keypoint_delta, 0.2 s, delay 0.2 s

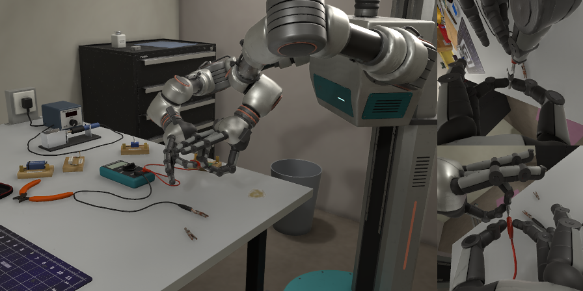R -45 390 1049, 45 35 -82, -88 32 -35, 8, tips 0 -15 143, 23 77 146, 0 11 145, -23 76 146. L -23 391 996, -59 71 -38, 66 70 28, 3, tips 0 11 129, 23 -80 144, 0 -9 131, -23 -87 141. Base. Camera 1249, 1 31 95, 100 -2 0

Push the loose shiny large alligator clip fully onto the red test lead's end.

R489500519514495506486505495t500493502i500517490m500509502r500514493 L500499500504503500509510501t500483487i500500500m500528476r500498498 B500500500
